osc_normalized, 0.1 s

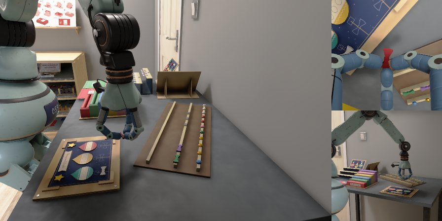R 338 -384 61, 0 0 -100, 98 20 0, 11, tips 0 -16 133, 12 8 132, -9 6 131. Base. Camera 349 -848 336, 18 90 -40, 98 -19 2

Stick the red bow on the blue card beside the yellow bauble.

[-0.073, -0.018, -0.020, 0.005, 0.003, -0.223, 1.00, 0.000, 0.000, 0.000, 0.000, 0.000, 0.000, 0.006, 0.006, -0.001, 0.000, 0.000, 0.000]
